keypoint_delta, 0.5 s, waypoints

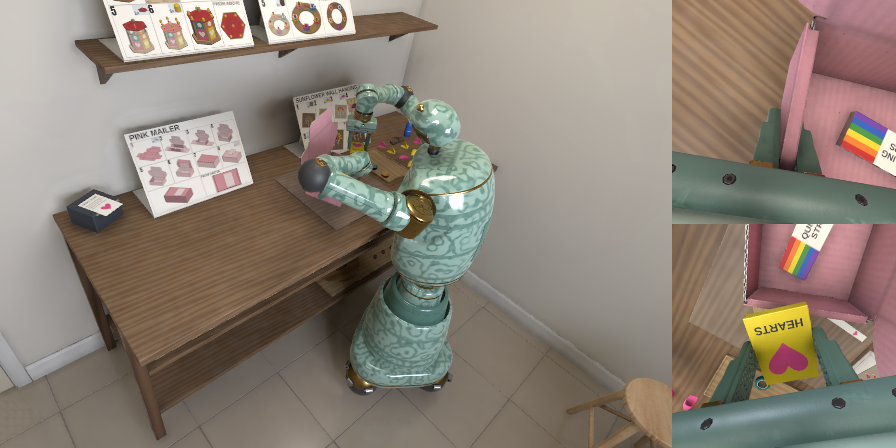R 192 789 1443, 0 100 0, -100 0 2, 54. L 70 884 1228, -50 84 21, 39 0 92, 9. Base. Camera 1819, 9 64 77, 99 -13 0

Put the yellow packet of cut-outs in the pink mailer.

R443531412485500474514501519 L500500499497499494503500510 B500500500
